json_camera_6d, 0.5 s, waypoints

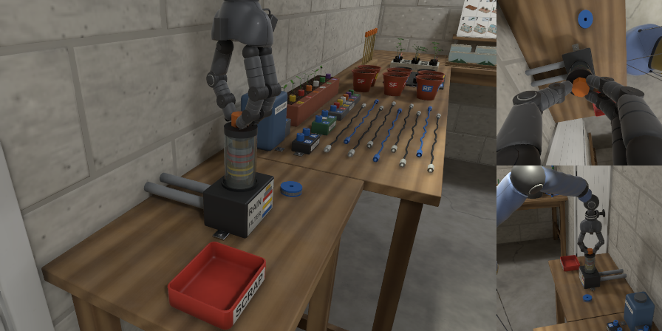R -15 -91 635, -2 91 42, 72 31 -62, 22, tips 0 -23 176, 15 21 177, -15 21 177. Camera 398, 2 -91 -42
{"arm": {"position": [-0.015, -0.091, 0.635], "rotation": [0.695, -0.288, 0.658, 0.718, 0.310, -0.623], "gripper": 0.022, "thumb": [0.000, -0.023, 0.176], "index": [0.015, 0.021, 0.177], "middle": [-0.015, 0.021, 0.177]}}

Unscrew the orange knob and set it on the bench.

{"arm": {"position": [-0.016, -0.091, 0.632], "rotation": [-0.244, -0.422, 0.873, 0.969, -0.084, 0.231], "gripper": 0.008, "thumb": [0.000, -0.014, 0.173], "index": [0.015, 0.016, 0.176], "middle": [-0.015, 0.015, 0.176]}}
